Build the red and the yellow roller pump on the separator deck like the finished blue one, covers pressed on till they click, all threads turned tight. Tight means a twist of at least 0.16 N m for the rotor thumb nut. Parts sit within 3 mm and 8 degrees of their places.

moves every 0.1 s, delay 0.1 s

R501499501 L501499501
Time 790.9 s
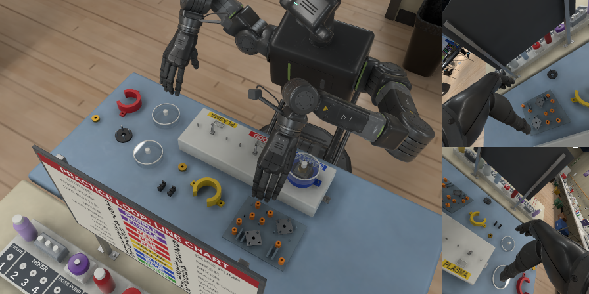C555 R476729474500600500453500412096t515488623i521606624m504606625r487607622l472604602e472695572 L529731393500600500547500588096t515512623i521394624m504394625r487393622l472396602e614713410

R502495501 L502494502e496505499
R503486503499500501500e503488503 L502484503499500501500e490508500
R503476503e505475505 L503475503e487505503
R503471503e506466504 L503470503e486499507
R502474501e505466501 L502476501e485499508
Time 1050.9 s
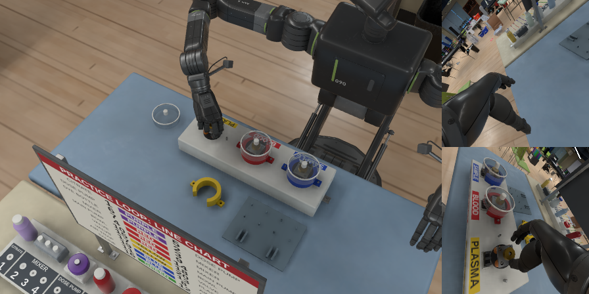C555 R496774466499600500539500408039t505515624i523569625m506570625r490540566l479539559e491727564 L629757372500600500553500585096t515512623i521394624m504394625r487393622l472396602e718728410

R498499524500496500500t506509499e512505519 Le500500501
R480500515500496500500t501502500
R470500502500495499500t499500500
R469500488500495500500
R473501478501496500500t499499500m498489498
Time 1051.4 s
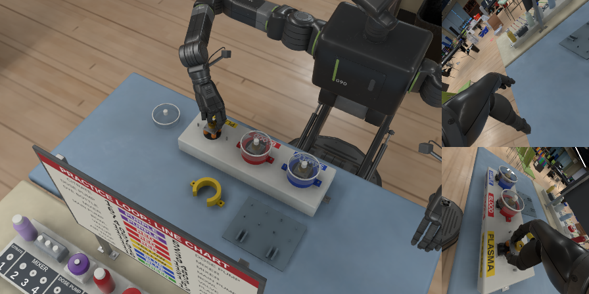C555 R495774474500600499547499412035t516525624i523570625m508579627r490540566l479539559e494728570 L630757372500600500553500585096t515512623i521394624m504394625r487393622l472396602e718727410

R486501475500497501500i498494499m499489498
R504500478500496501500i498491499m500497500
R521499489500495501500i500498500m500501500
R531499501500495500500
R529499515500496500500
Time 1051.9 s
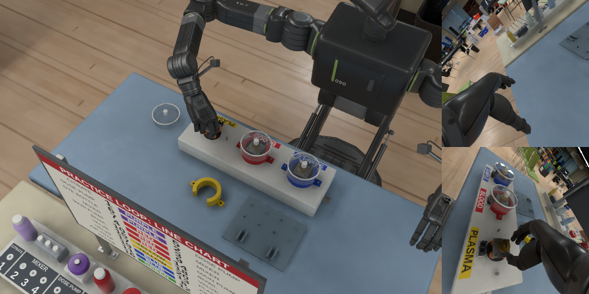C555 R492775464500600500554500416030t515524624i523569625m506568625r490540566l479539559e488727559 L629757372500600500553500585096t515512623i521394624m504394625r487393622l472396602e718727410

R524499525500496499500t506504500i500501500
R511499528500495499500t512510500
R493499523500495500500t506508500
R477499510500496500500t501502500
R470500496500496499500t499499500
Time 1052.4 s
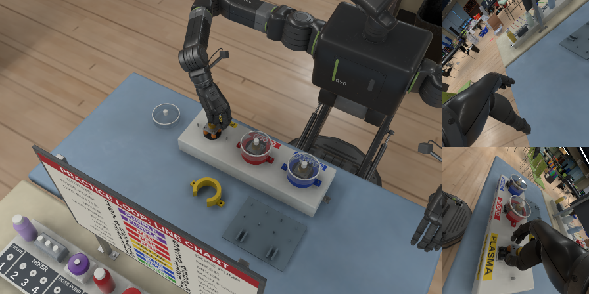C555 R499775474499600500561500421030t516525624i524570625m506570625r490540566l479539559e493728567 L630757372500600500553500585096t515512623i521394624m504394625r487393622l472396602e718727410

R473500482500495500500
R478501473501496501500m498489498e483494469
R491501473500496501500i498494499m499489498e486493472
R508500479500496500500i498492499m500497500e491493480
R524499493500496500500i500498500m500501500
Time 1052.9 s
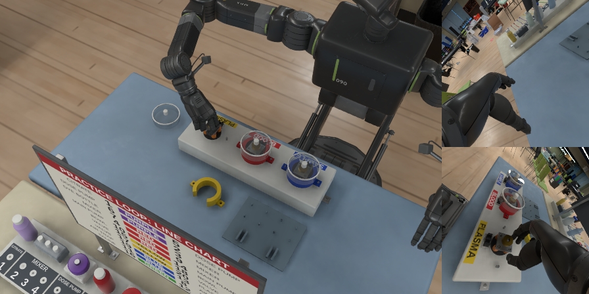C555 R489775466500600500568500426032t515524624i524571625m506569625r490540566l479539559e487726557 L630757372500600500553500585096t515512623i521394624m504394625r487393622l472396602e718727410

R530498507500496501500
R525499521500496501500
R518499529500495500500t506504500
R505499529500495499500t512510500
R491499522500496499500t507509500
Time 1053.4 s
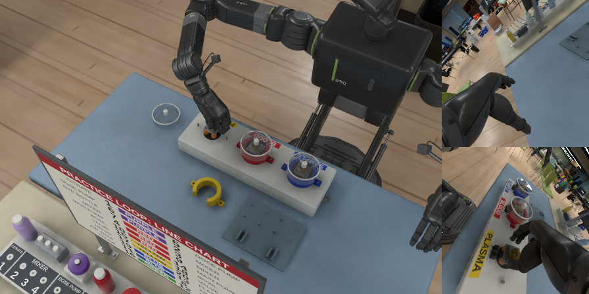C555 R499775470499600500573500432037t511518625i524569625m506570625r490540566l479539559e489726561 L629757372500600500553500585096t515512623i521394624m504394625r487393622l472396602e718727410

R488500512t501502500
R495499504500499500500t499499500
Rt498498500
hold
R500499500
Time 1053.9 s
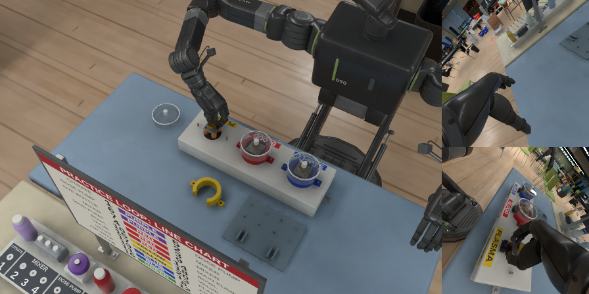C555 R496775476500600499576500435031t516524624i524569625m506570625r490540566l479539559e491727565 L630757372500600500553500585096t515512623i521394624m504394625r487393622l472396602e718727410

R493500497500499500500
R481500491500497500500
R477500481500496500500m500499500
R479500471500496501500
R490500470500496501500m498487498
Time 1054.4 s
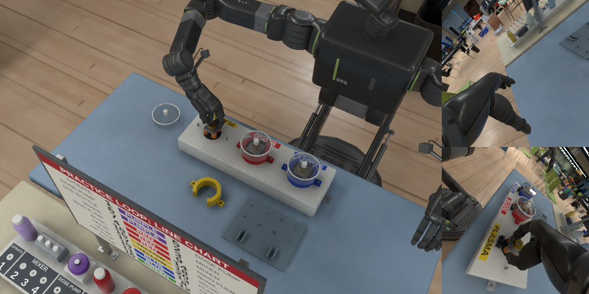C555 R492775473501600500579499438037t515524624i525571626m508580627r490540566l479539559e488726559 L630757372500600500553500585096t515512623i521394624m504394625r487393622l472396602e718727410

R505500476500496501500
R520500490500496500500i499496499m500499500
R527499506500496500500m500502500
R525498520499495500500
R518499529499495500500t503508499i500501500
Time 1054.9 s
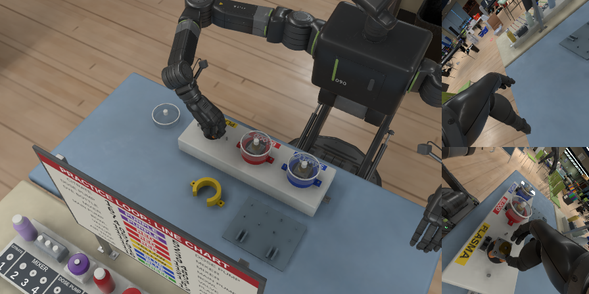C555 R495775464500600500583500444037t513517625i524569625m506569625r490540566l479539559e485725551 L629757372500600500553500585096t515512623i521394624m504394625r487393622l472396602e718727410

R505499530500495500500t506512499
R491498523500495500500t505513499
R479499509501495499500t502505499
R474500492501496499500t500499500
R479500478500496500500e487493470
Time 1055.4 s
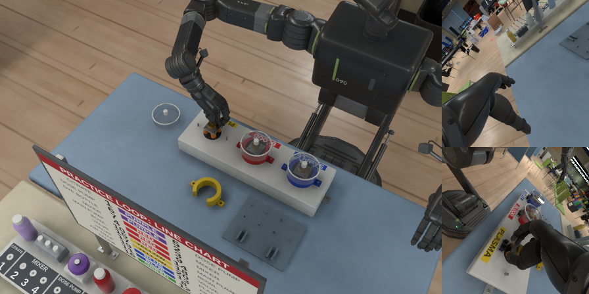C555 R495775476500600499588500452028t516527624i524570625m506570625r490540566l479539559e488726559 L630757372500600500553500585096t515512623i521394624m504394625r487393622l472396602e718727410

R485500469500496501500t499497501m499493499
R496500477500496501500m499488498
R510501498500496501500i498491499
R516500513500497501500i499493499m500499500
R511499512m500502501
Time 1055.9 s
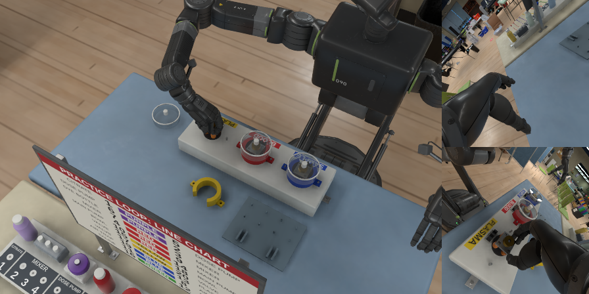C555 R492775467500600500592500460031t515523625i524571625m506568625r490540566l479539559e484724548 L629757372500600500553500585096t515512623i521394624m504394625r487393622l472396602e718727410

hold
Ri500501500m500501500
Rm500501500
Ri500502501
hold
